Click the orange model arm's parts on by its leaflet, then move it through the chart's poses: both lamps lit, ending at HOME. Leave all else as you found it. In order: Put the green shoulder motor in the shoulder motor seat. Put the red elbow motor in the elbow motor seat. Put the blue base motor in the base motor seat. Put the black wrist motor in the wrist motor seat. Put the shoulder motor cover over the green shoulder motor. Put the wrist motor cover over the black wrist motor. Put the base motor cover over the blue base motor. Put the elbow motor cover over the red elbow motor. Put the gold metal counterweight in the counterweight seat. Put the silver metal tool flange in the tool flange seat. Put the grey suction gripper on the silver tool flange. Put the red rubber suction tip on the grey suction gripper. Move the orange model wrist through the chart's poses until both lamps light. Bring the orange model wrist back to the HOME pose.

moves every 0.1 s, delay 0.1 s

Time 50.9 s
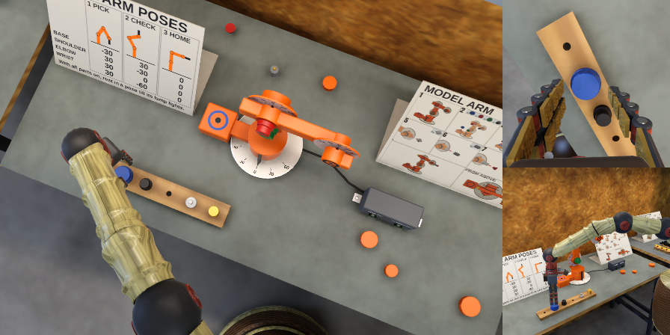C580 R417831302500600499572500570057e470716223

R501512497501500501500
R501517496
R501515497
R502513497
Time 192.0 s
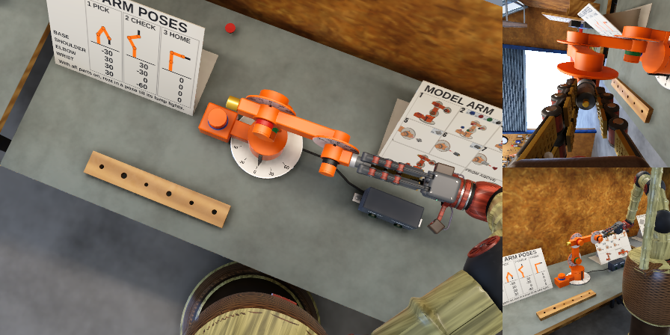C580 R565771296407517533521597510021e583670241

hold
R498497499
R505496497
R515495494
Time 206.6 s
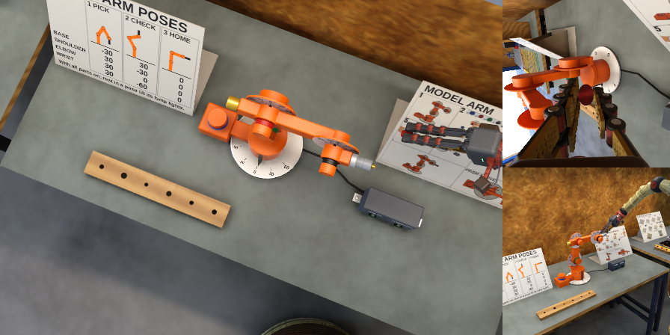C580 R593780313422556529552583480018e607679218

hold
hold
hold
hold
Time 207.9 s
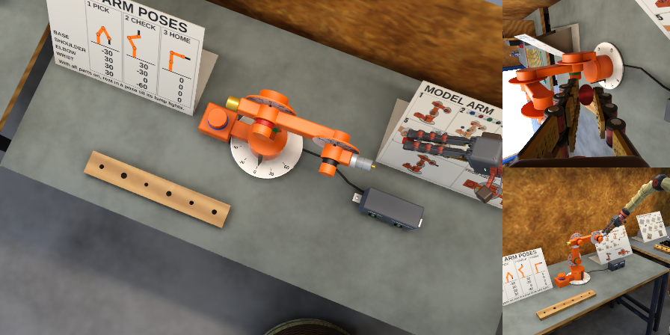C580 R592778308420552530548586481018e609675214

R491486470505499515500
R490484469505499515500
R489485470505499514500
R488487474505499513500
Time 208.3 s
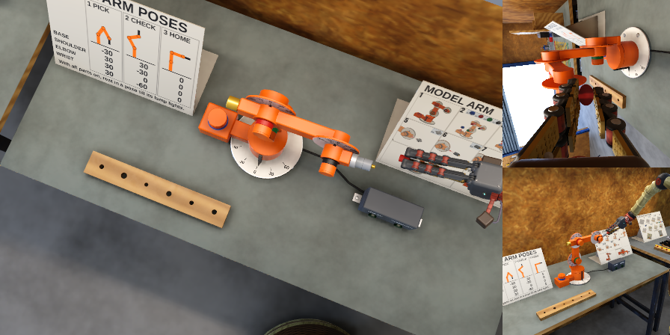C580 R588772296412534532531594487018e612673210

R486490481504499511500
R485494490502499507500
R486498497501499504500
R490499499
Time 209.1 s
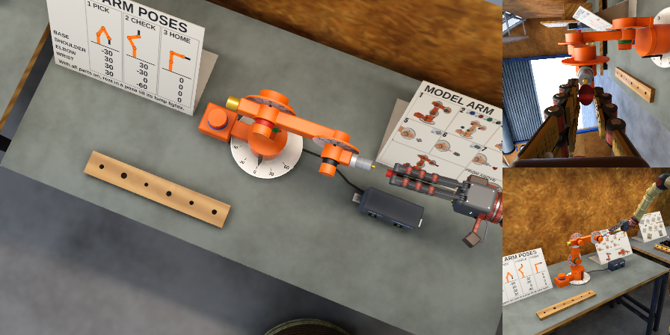C580 R580769289407517533515599493018e612674209

hold
R501499499
hold
hold
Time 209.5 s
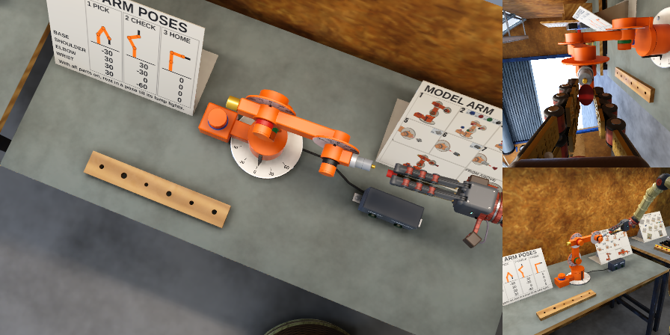C580 R581769289407517533515599493018e612674209

hold
R491499503
R482499507
R481500507
R487500504
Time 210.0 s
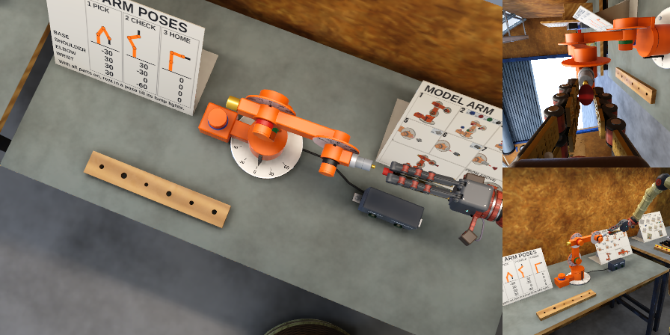C580 R577769290407517533515599493018e610674211

R492500502
R493499502
R490500503
R488500503
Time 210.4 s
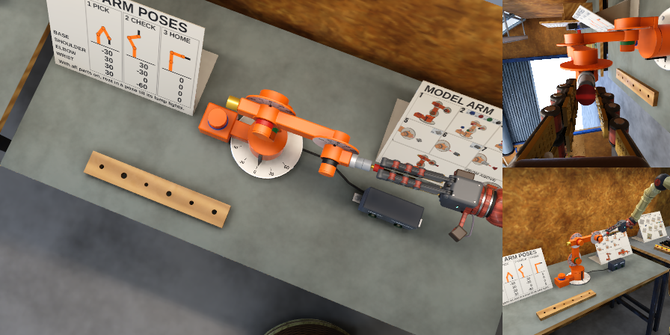C580 R574770292407517533515599493023e608675212

R489500503
hold
hold
hold
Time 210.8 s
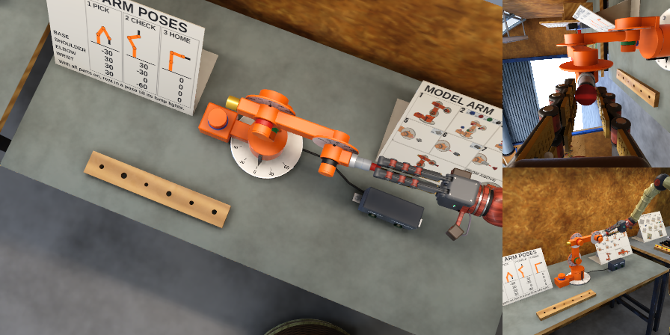C580 R573770292407517533515599493026e607675212

R493500501500500499500
hold
hold
R496499500500500500537
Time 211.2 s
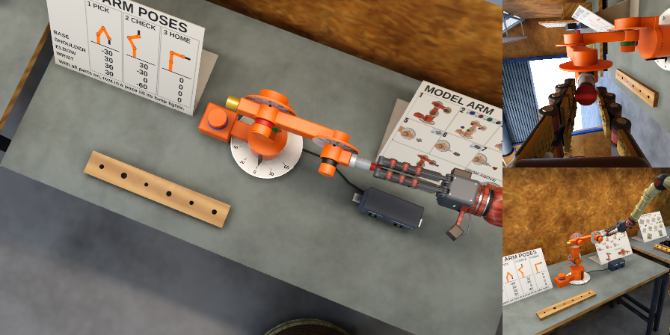C580 R573770292407517533516598493026e606674212

R499498499
hold
R500497498
R509495495
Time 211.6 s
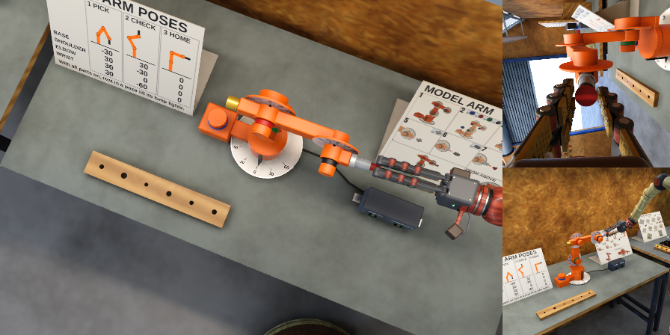C580 R572770293407518533516598493034e607674212

R517493491500501500500
R515487488498504498500
R506482487495507496500
R497481489493510494500
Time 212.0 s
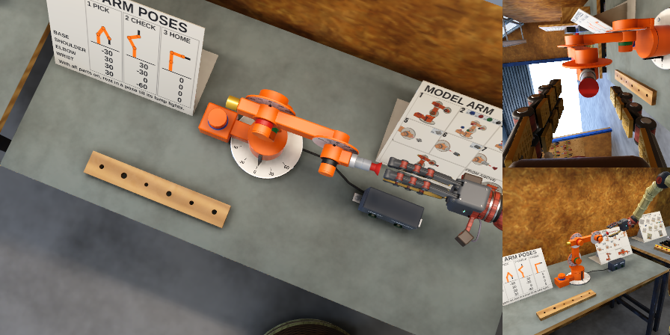C580 R577767290409520536517598490063e609671209

R492486492491512492500
R492490494490513491500
R493491496490514490500
R494491496490514489500
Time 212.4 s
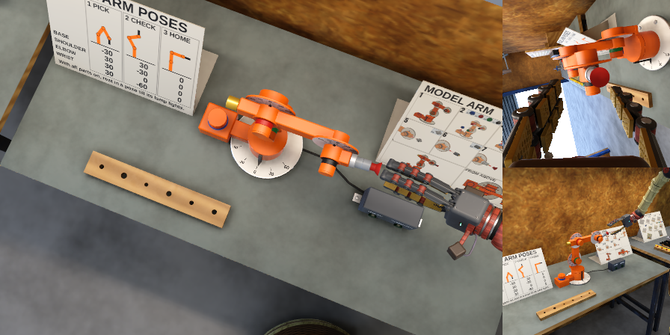C580 R574762287420535548525593474063e602654200

R493491495491513489500
R493491494491513489500
R492491494491513488500
R492490495492513487500
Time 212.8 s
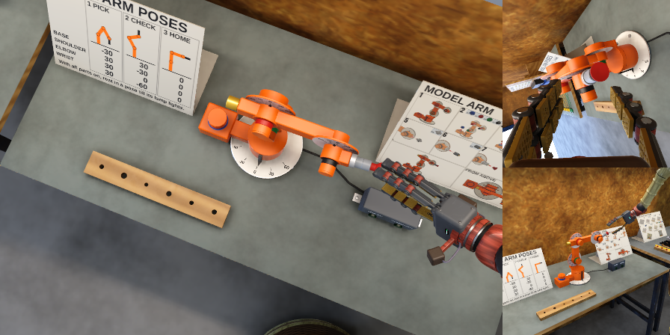C580 R572759285437553557532584456063e591640189

R491490494492512487500
R491491494492512487500
R491491494493512486500
R489491494494512485500
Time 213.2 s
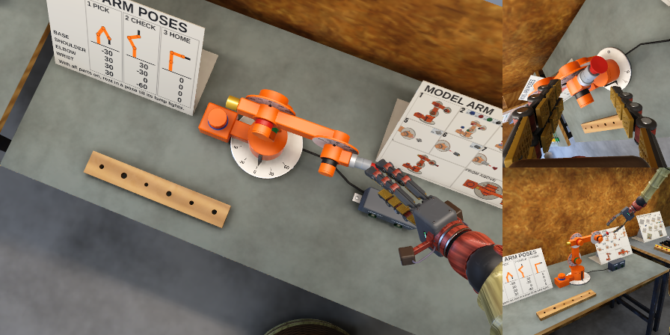C580 R568756283459570559537572441063e579628179

R488491493494511485500
R487492492495511485500
R486492492496511484500
R483494491499510483500
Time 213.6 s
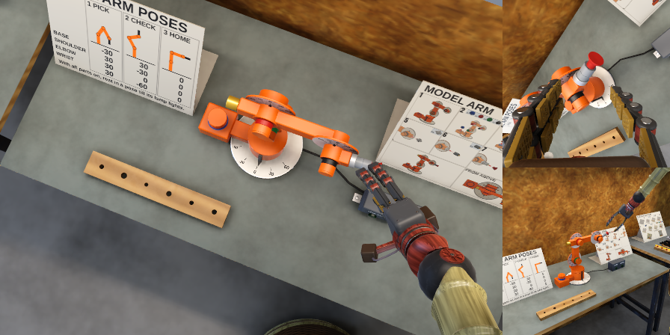C580 R562753281486580558540558430063e567621171

R481496491501509483500
R479502489504508484500e474501504
R478506490508508485500
R480511493512506487500
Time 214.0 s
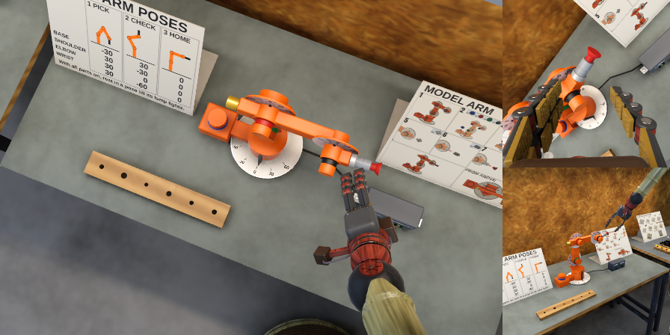C580 R554753278512578561544551426063e557617169

R482512497515505489500
R485515499517503492500
R487515501519502494500
R490515502520502497500
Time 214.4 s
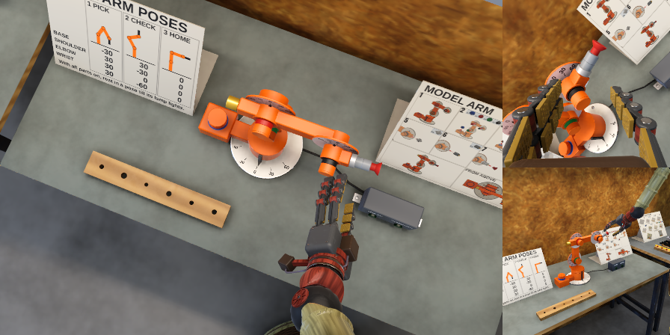C580 R547758277528560575546560435063e546625173

R491515502520502499500
R493514503520501500500
R494513503520501500500
R495512503520501502500
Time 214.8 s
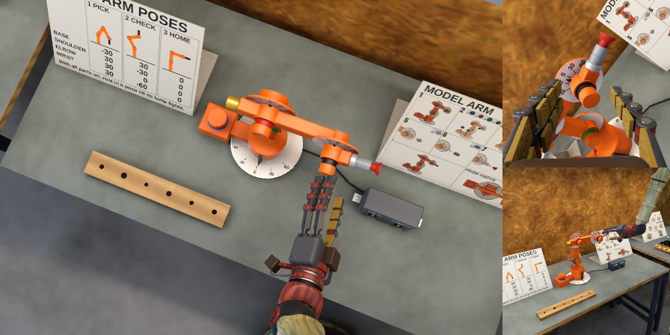C580 R543764279531537588546575453063e537639184

R496512504520502503500
R497512505519502504500
R498512506517502504500
R499512507515502504500
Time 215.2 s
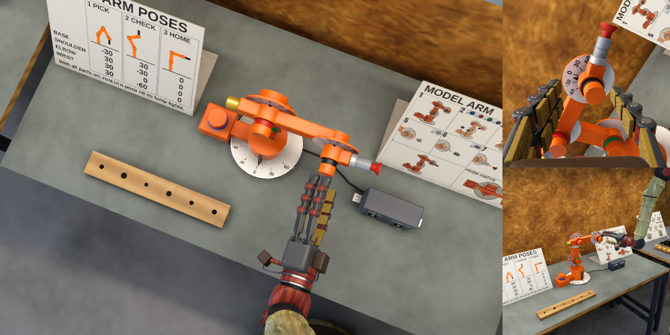C580 R540769282532513594540588474063e529656194

R500511509512502503500
R502508512508501502500
R504505513504501501500
R504502508
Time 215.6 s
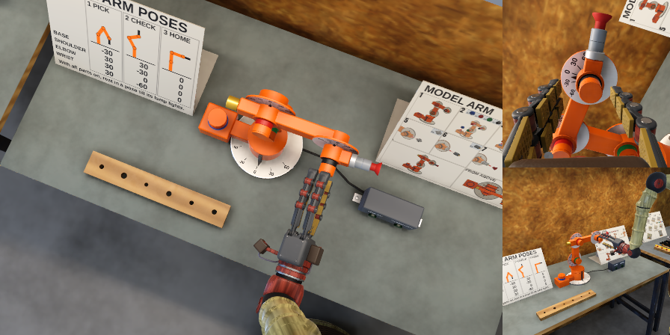C580 R540774287534501594536592486063e525670202

hold
R500498498500499500500
hold
Re502506494
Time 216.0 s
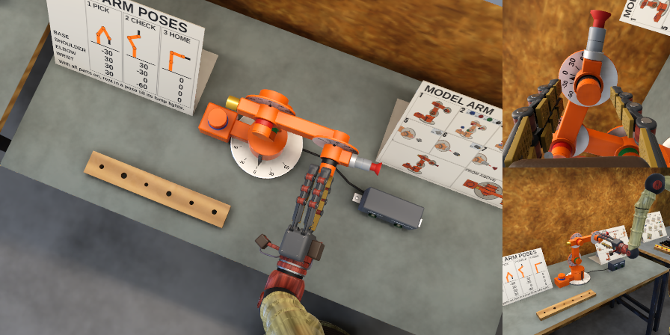C580 R540775289534500594536592487063e526672203

hold
Re501505496
hold
hold
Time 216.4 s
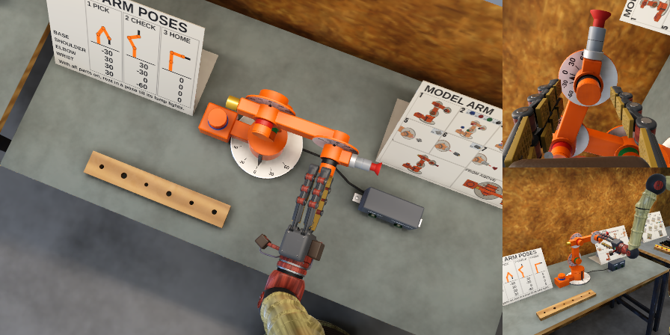C580 R540775289534500594536592487063e527673202

R504499506
R507500514
R509500520
R509499520
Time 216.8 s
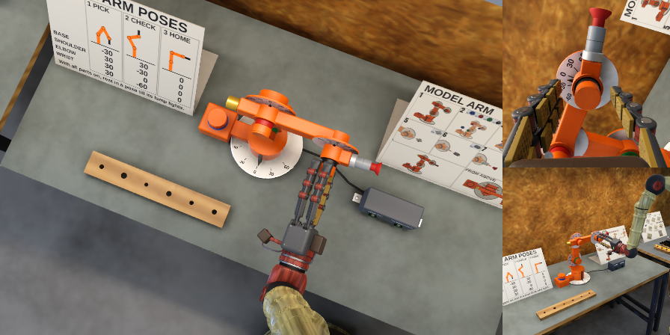C580 R542775293534500594536592487063e528673203

R507498516500500500500
R505498511
R503498505
hold
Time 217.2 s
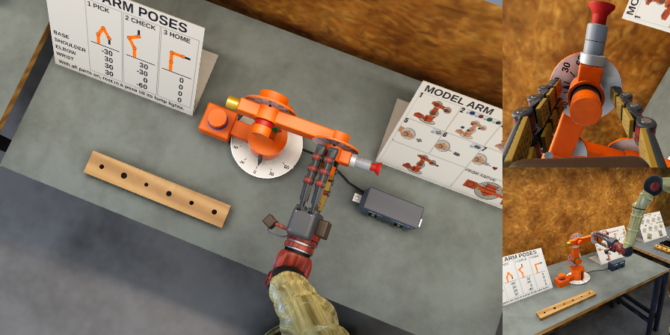C580 R545775300534500594536592487063e531675206

hold
hold
R501498499500500500470
hold
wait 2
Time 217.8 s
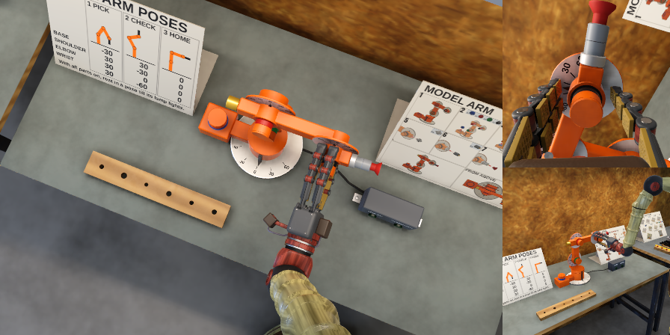C580 R545775300534500594536592487063e532675206

hold
hold
hold
hold
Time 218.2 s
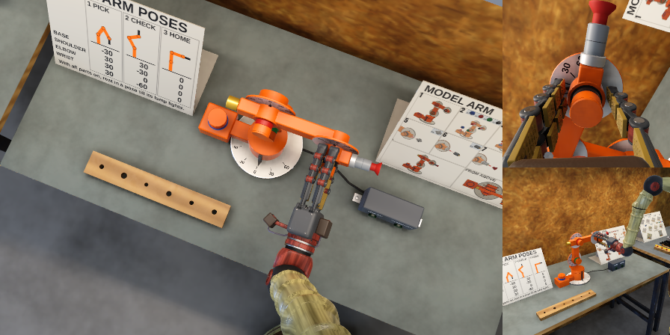C580 R545775300534500594536592487049e532675206

hold
hold
R500499497501501501500
R501501496502502504500
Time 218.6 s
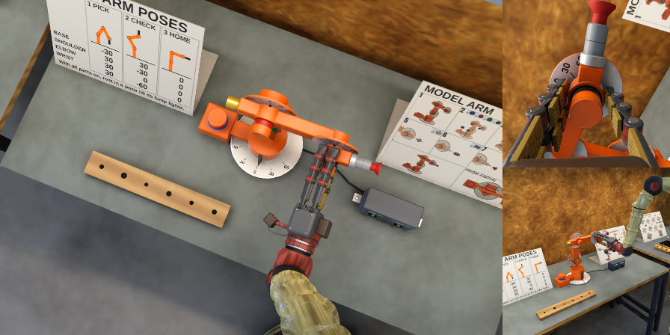C580 R545775300534500594536592486045e532675206

R501505494503502508500
R502509491504503510500
R502512488505504512500
R503515485506506515500
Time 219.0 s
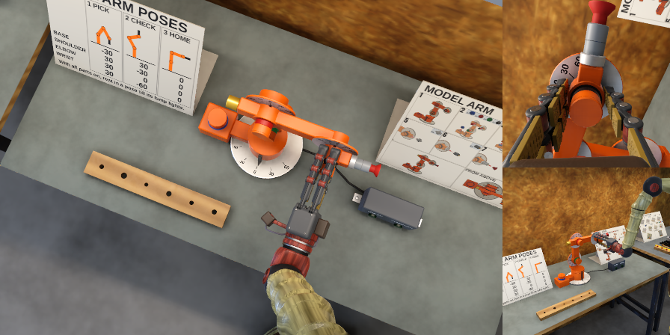C580 R545777300537500593528596489044e530677206

R503517484507506516500
R502518484508506517500
R500518485508506516500
R499519485509507516500
